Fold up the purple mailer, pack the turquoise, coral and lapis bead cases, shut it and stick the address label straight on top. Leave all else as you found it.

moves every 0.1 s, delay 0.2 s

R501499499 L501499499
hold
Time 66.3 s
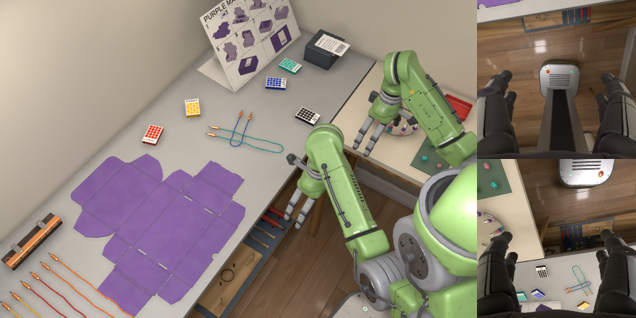C554 R598759457500600500431500427126t518426647i518574647m482574647r482426647e642721399 L548765404500600500569500573126t518574647i518426647m482426647r482574647e574718333

hold
L500500499
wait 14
R497500499500499500500 Lt500499500i500501500m500501500r500499500
R478500503500496500500t500506500i500494500m500494500r500506500e489497512 Lt500494500i500506500m500506500r500494500
R457499508500492500500t500512500i500489500m500489500r500511500e477495523 Lt500488500i500512500m500512500r500488500
R445499511500489500500t500511500i500489500m500489500r500511500e469495528 Lt500489500i500512500m500512500r500488500
R447499510500489501500t500509499i500490499m500490499r500511499e468496526 Lt500491500i500511500m500511500r500489500
R466499506501493501500t500506500i500489500m500489500r500511500 Lt500494500i500511500m500511500r500489500
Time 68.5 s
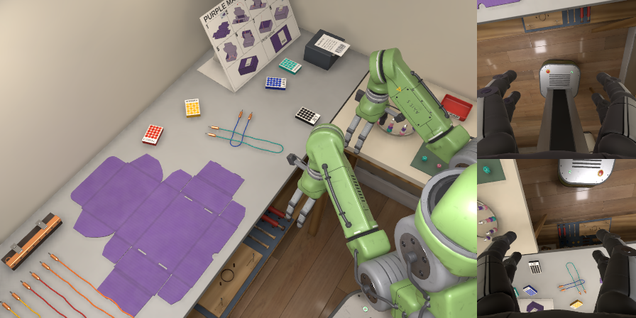C554 R584760460501600500439500421111t518437647i518563647m482563647r482437647e634719407 L548765404500600500569500573110t518563647i518437647m482437647r482563647e574717333

R487498501t500505500i500489500m500489500r500511500 Lt500495500i500511500m500511500r500489500
Rt500505500i500488500m500488500r500512500 Lt500495500i500511500m500511500r500489500
R502498498500500501500t500507500i500489498m500489498r500511498 Lt500493500i500511497m500511497r500489497
Rt500508500i500489493m500489493r500511493 Lt500492500i500511493m500511493r500489493
Rt500508500i500488487m500488487r500512487 Lt500491500i500512487m500512487r500488487
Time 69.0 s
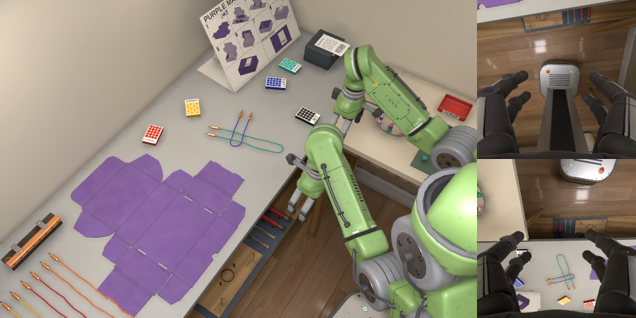C554 R575759462500600500444500417084t518446647i518547646m482547646r482454646e629719411 L548765404500600500569500573084t518554647i518454646m482454646r482546646e574718333

Rt500509498i500488486m500488486r500512486 Lt500491497i500512487m500512487r500488487
Rt500509494i500489491m500489491r500511491 Lt500491494i500511491m500511491r500489491
Rt500509491i500489496m500489496r500511496 Lt500492490i500511496m500511496r500489496
Rt500510488i500490499m500490499r500510499 L500499498501501501500t500490487i500509498m500509498r500491498
Rt500511489i500494499m500494499r500506499 L498500498501502502500t500489489i500506499m500506499r500494499
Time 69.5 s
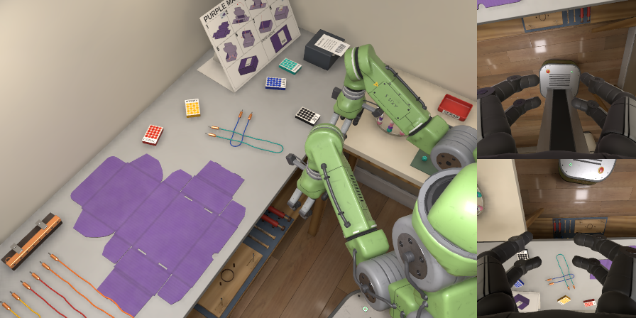C554 R575760462500600500444500417051t518461641i518528631m482528631r482472631e629718411 L548765404500600500569500573051t518539641i518472631m482472631r482528631e574718333

Rt500509493i500494499m500494499r500506499 L496501499501504503500t500491494i500505500m500505500r500495500
Rt500507498i500495500m500495500 L493502500501505505500t500493498i500505500m500505500r500495500
Rt500505500i500496500m500496500r500504500 L490502500502507507500t500495500
Rt500505500r500502500 L487502500503509508500t500495500
Rt500505499r500500501 L486502500504511509500t500493500e503501491
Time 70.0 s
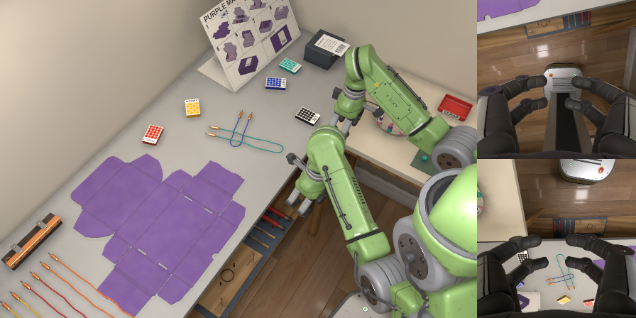C554 R575759462500600500444500417028t518475631i518519631m482519631r482481630e629718411 L545766404493600502574503567028t518525631i518481631m482481631r482519631e574719332

Rt500504498i500495498m500495498r500504498 L484501501504512511500e504500490
Rt500502500i500499500m500499500r500501500 L483500503504513513500t500499499i500502499m500502499r500498499e504501490
Rt500501500i500498499m500498499r500502499 L482499504505515514500t500498498i500506497m500506497r500494497e504502489
Rt500502501i500502501m500502501r500498501 L481497506505517515500t500499500i500499500m500499500r500501500e505502487
L481494508506518517500i500498501m500498501r500502501e505502486
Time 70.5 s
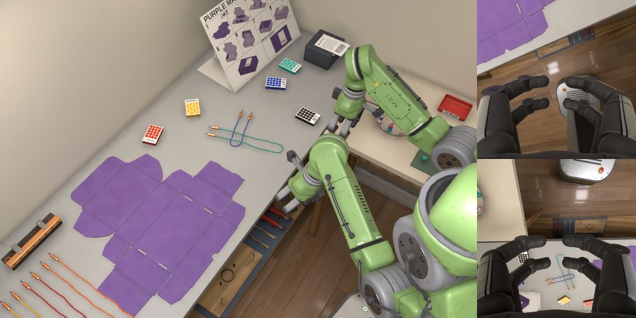C554 R575759462500600500444500417020t518480630i518516630m482516630r482483630e629718411 L535766406476596513585515550020t518519630i518484630m482484630r482516630e576719327

L482491510506518518500e505502484
Rt500501500 L484487511507519519500e506501483
L485483513508520521500e506501482
L487479515508522523500e507500480
L491475516508522524500
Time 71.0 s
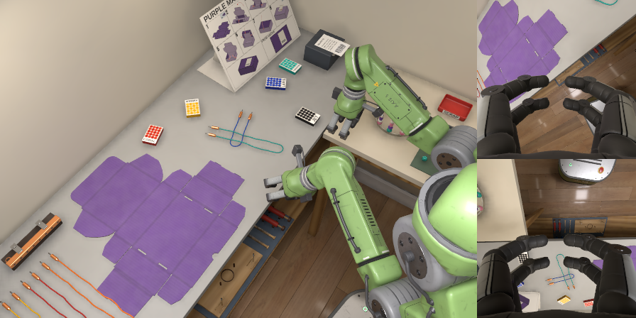C554 R575759462500600500444500417020t518482631i518517631m482517631r482482631e629718411 L525761412454582534589540523020t518518630i518482630m482482630r482518630e579720319

L494471516509521525500
L497468516509520526500
L499465516510519528500e506499481
L503466515510518529500e506498482
L507470515510517529500e505499484
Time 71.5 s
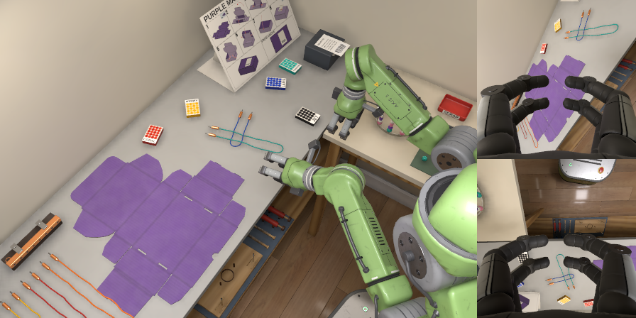C554 R575759462500600500444500417020t518482631i518517631m482517631r482482631e629718411 L522745422442551563567574502020t518518630i518482630m482482630r482518630e582720309

L511474516510517528500e504501489
L517481517510518528500e503502493
L525489519509520526500e502504497
L534497521507523524500e501505502
L539503522505526521500
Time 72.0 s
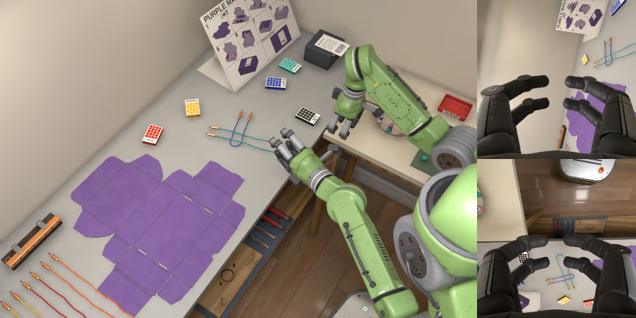C554 R575759462500600500444500417020t518482631i518517631m482517631r482482631e629718411 L529732431450511586525597501020t518518630i518482630m482482630r482518630e584721304

L541508521502527518500
L539508518500528516500e500505513
Re500500500 L535507513498527515500e500506515
L529508508495526514500e499504517
L521507503494525514500e498501518
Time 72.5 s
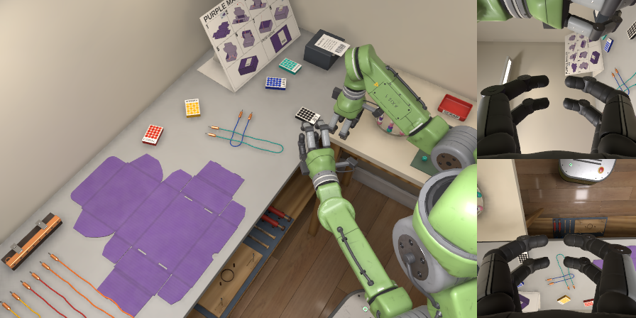C554 R575760462500600500444500417020t518482631i518517631m482517631r482482631e629719411 L549734442493498600493600501020t518518630i518482630m482482630r482518630e583724309

L513508498491523514500e496500519
L505512493489520514500e495500518
Re500499500 L498516488486518514500e494501517
L492521483484516513500e492500516
L486525477481513513500e492499515
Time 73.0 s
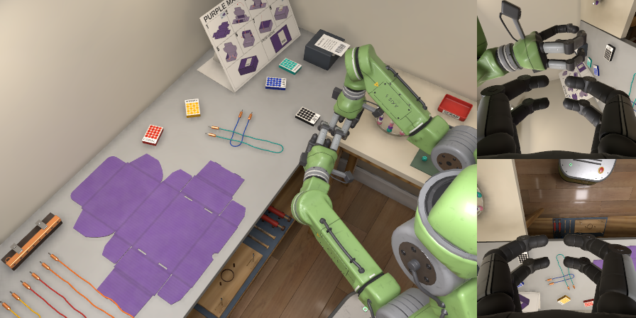C554 R575759462500600500444500417020t518482631i518517631m482517631r482482631e629718411 L557740440528517594467594493020t518518630i518482630m482482630r482518630e582724317

L481528472479511513500e491498513
L476528468478509512500e490498513
L472527465477506511500e490498512
L469526462476504511500e490498511
L466523459476503510500e489498510
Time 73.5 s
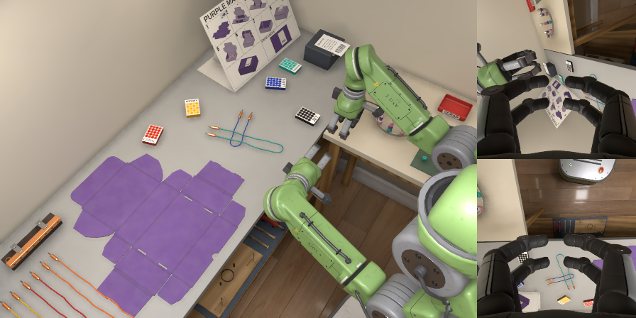C554 R575759462500600500444500417020t518482631i518517631m482517631r482482631e629718411 L547755425537555575446578470020t518518630i518482630m482482630r482518630e578723323

L466519457477501509500e489498509
L466516456478500509500e490498507
L468513457479499508500e491498506
L470509458480499508500e491497506
L472506460482498507500e491497505
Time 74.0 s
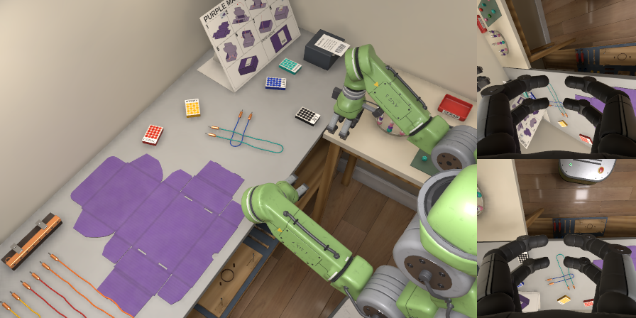C554 R575759462500600500444500417020t518482631i518517631m482517631r482482631e629718411 L530766403528584547434552446020t518518630i518482630m482482630r482518630e573723327

L475503463484498506500e492498504
L478501467486497505500e493498504
L481500471487497505500e494498503
L485499476489498504500e495499503
L489499481492499503500e495499502
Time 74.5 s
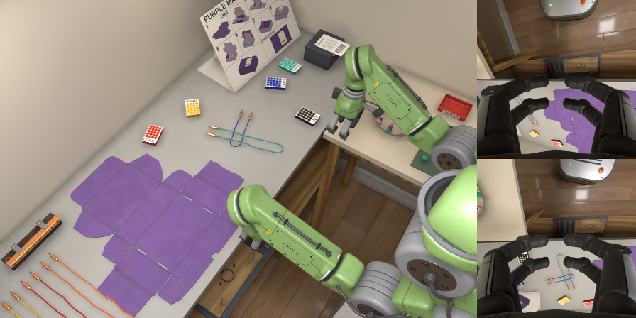C554 R575759462500600500444500417020t518482631i518517631m482517631r482482631e629718411 L517769384518596524433529432020t518518630i518482630m482482630r482518630e570722328

L493498487495499502500e497499502
L496499492497499501500e498499501
L499499496e498500501
Le499500501
hold
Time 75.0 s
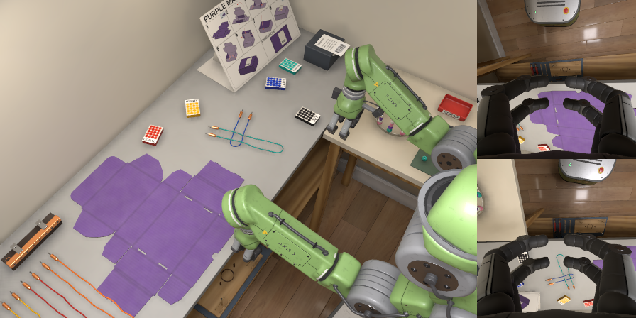C554 R575759462500600500444500417020t518482631i518517631m482517631r482482631e629718411 L513768378515598516433521429020t518518630i518482630m482482630r482518630e569721329

hold
hold
hold
L501499499
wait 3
R501500499
R503502499501498499500
R504505499502495499500
R506508499504493498500
R508511499505491497500
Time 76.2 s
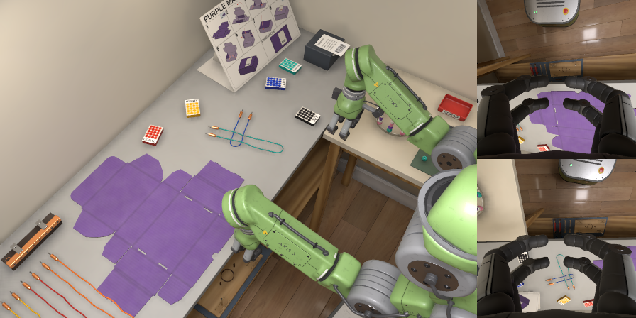C554 R576760462501600501445501416020t518482631i518517631m482517631r482482631e629719410 L513768377515598516433521429020t518518630i518482630m482482630r482518630e569721328

R510513499506488497500
R511515498507485496500
R512516498508483495500
R512517498509481495500
R513517499511479495500
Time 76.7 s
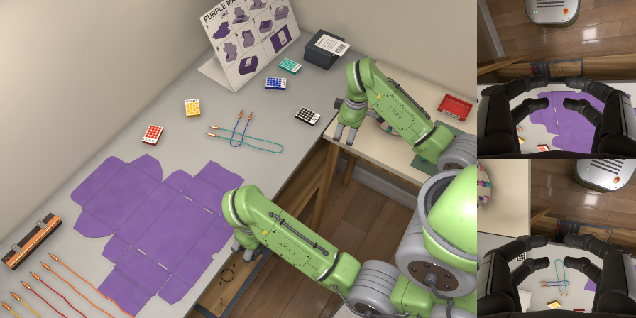C554 R580767462505599511464513407020t518482631i518517631m482517631r482482631e634723405 L513768377515598516433521429020t518518630i518482630m482482630r482518630e569721328

R514517498512476494500
R514516499513474493500
R512514500514473493500
R511510502515473493500
R509506504517473493500
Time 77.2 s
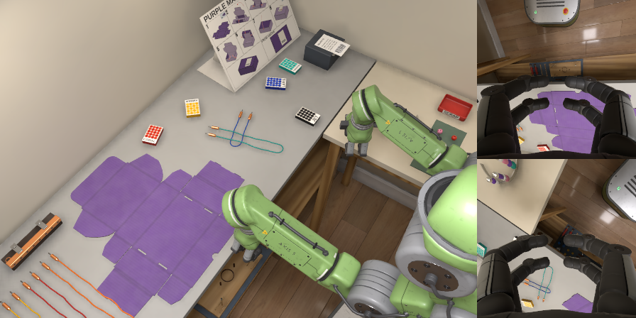C554 R586775462507594534506533406020t518482631i518517631m482517631r482482631e645727395 L513768377515598516433521429020t518518630i518482630m482482630r482518630e569721328

R505501507519473494500
R501496510521474495500
R496490514523476496500
R491484516525478497500
R484478517527478498500e516498492
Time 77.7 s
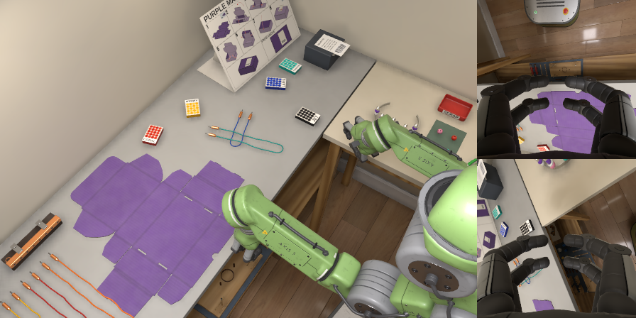C554 R588776467494578562551556435020t518482631i518518631m482518631r482482631e659729387 L513768377515598516433521429020t518518630i518482630m482482630r482518630e569721329

R478474517527479500500e512497494
R472471514527479501500e507498495
R467471509527478502500e504500496
R463471501526475502500
R460475492524473501500
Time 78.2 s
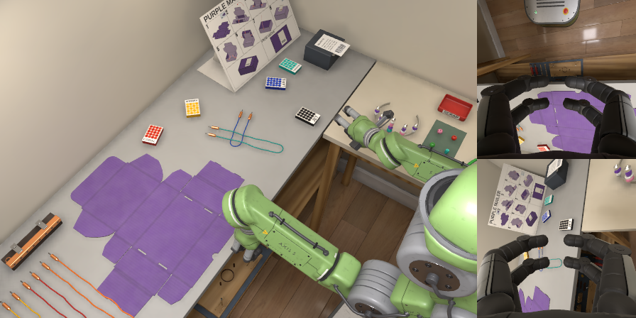C554 R576763475467544584567573489020t518482631i518518631m482518631r482482631e664728385 L514768377515598516433521429020t518518630i518482630m482482630r482518630e569721329

R459480482523472499500e499503498
R458487472521470497500e498501499
R460495463519468495500e497501499
R463501456518466493500
R467506451519465491500
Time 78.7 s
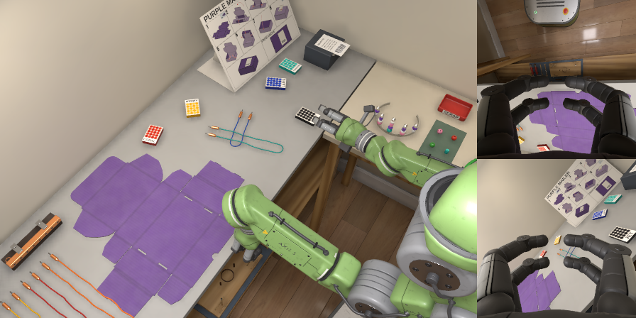C554 R554752466428514568559564549020t518482631i518518631m482518631r482482631e664729384 L513768377514598516433521429020t518518630i518482630m482482630r482518630e569721328

R471509448521464489500e493501501
R476511447523464487500
R481511450527464486500
R486508455532464487500
R492508460536464488500
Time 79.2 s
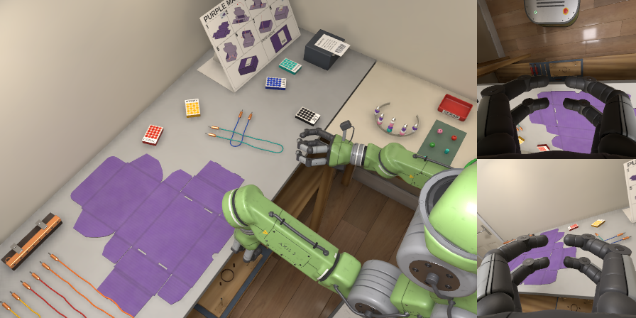C554 R538756439403514520523528593020t518482631i518518631m482518631r482482631e661729385 L514768377515598516433521429020t518518630i518482630m482482630r482518630e569721328

R497507467539465489500e483497510 Le500501500
R503507475541465490500e482495511
R508508483541465491500
R513510491540465492500
R517510499538466492500
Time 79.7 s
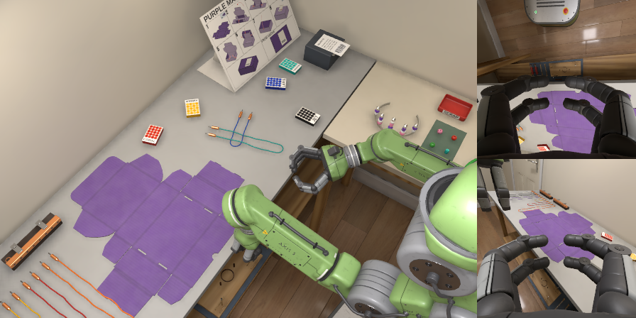C554 R537762420410536477463465586020t518482631i518518631m482518631r482482631e654729389 L513768377515598516433521429020t518518630i518482630m482482630r482518630e569721329

R521509505536467492500
R524509510534468492500
R526507515531469492500
R527505519528471491500
R528504522525473490500
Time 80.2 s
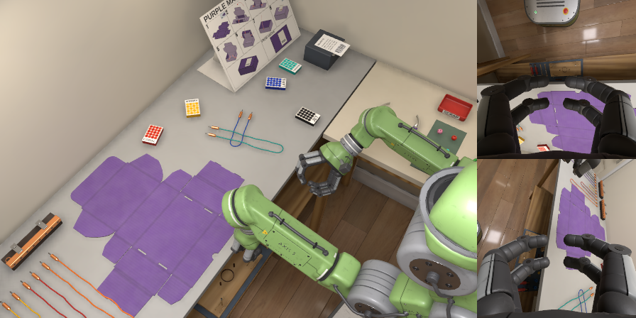C554 R548768420436567463424437517020t518482631i518518631m482518631r482482631e647728394 L513768377515598516433521429020t518518630i518482630m482482630r482518630e569721329

R528502523522475490500
R527499524519477490500
R525497523517480491500
R523496522515482491500
R521495520512484492500
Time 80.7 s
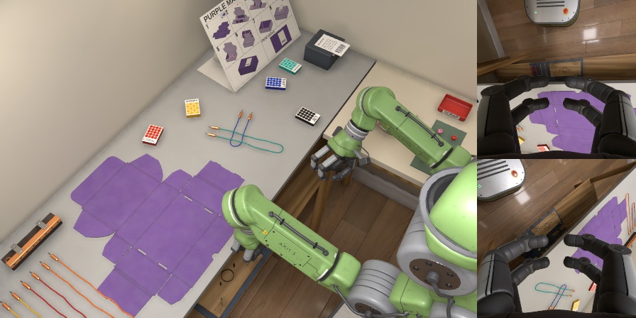C554 R563771431464589472421455459020t518482631i518518631m482518631r482482631e642726398 L513768377515598516433521429020t518518630i518482630m482482630r482518630e569721328

R518495518510486492500
R515495515508489493500
R513495512507491495500
R510496509505494496500
R507498505503496497500
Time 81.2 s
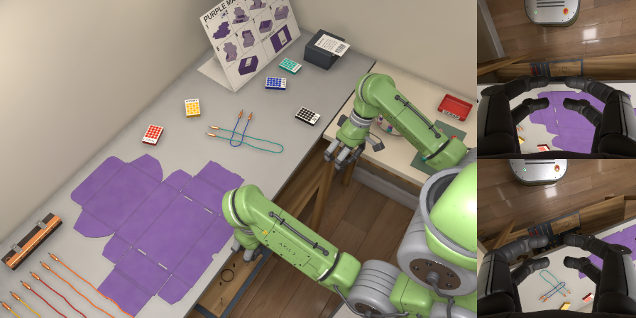C554 R573769441482597482430474433020t518482631i518518631m482518631r482482631e639724401 L513768377515598516433521429020t518518630i518482630m482482630r482518630e569721328

R503499502
hold
hold
hold
hold
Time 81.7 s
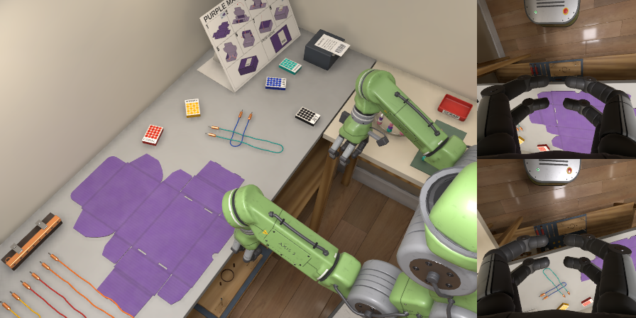C554 R575768443486598485433479429020t518482631i518518631m482518631r482482631e639724401 L513768377515598516433521429020t518518630i518482630m482482630r482518630e569721328

R501499499
hold
R501499499
R501499499
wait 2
B501501500
B506505503
B515513508
B526523514
B536531519
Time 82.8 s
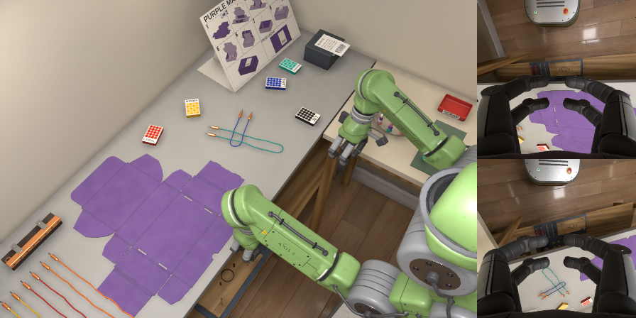C554 R572768443485598485434479428020t518482631i518518631m482518631r482482631e635724401 L511768377514598516433521428020t518518630i518482630m482482630r482518630e566721328

B543538522
B547542524
B549544526
R502499499 B549543526
B546541525
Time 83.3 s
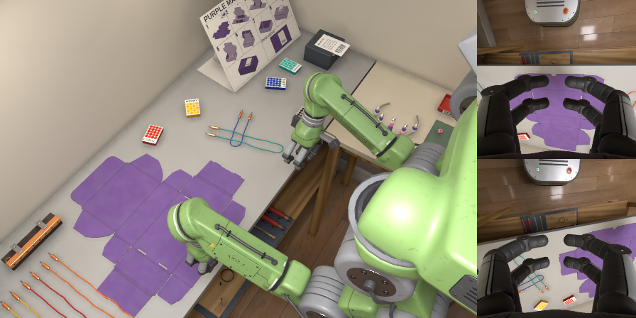C554 R534768438487598483439479423020t518482631i518518631m482518631r482482631e602724402 L478769368513598517439521423020t518518630i518482630m482482630r482518630e539721324

B540536521
B533530518
B524521513
B514512508
L505498501499500501500
